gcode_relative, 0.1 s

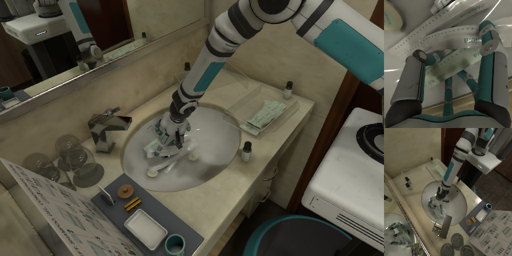R 698 107 730, 44 -1 -90, 90 -2 44, 45, tips 0 -31 148, 90 -30 145, 16 26 147, -16 25 147, -90 -29 144. Base. Camera 149 565 1416, 50 -54 -68, -76 -65 -4

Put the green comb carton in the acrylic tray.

G91 G1 X2.3 Y0.5 Z-7.1 A0.0 B0.0 C0.0 S29.9
M100 (thumb) 0.0 -1.7 0.7
M100 (middle) 0.7 1.2 0.9
M100 (ring) -1.3 0.8 0.9
